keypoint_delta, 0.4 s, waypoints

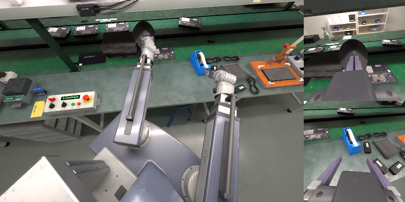R 391 594 510, 17 64 74, 97 0 -23, 80. L -40 510 773, -11 29 95, 99 0 11, 3. Camera 782, 0 89 45, 100 0 0

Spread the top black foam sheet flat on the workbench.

R500500500 L587507479495513495504513496
